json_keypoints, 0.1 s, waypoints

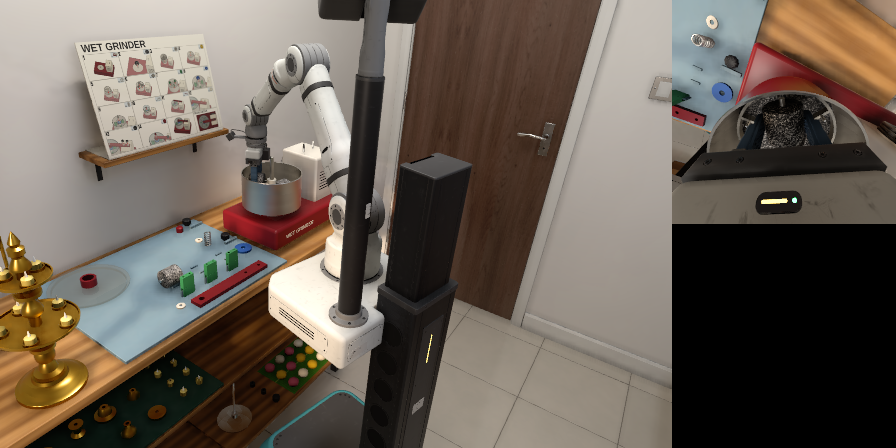R 617 -98 969, 0 0 -100, 66 -75 0, 53. Base. Camera -656 809 1611, 62 -64 -46, -69 -72 6
{"arm": {"points": [616.2, -98.3, 1089.1, 592.3, -71.0, 969.1, 640.9, -125.6, 969.2]}, "base": [0.0, 0.0, 0.000]}

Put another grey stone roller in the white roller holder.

{"arm": {"points": [616.3, -98.3, 1087.8, 595.6, -74.6, 967.7, 637.6, -121.8, 967.8]}, "base": [0.4, 0.0, 0.000]}
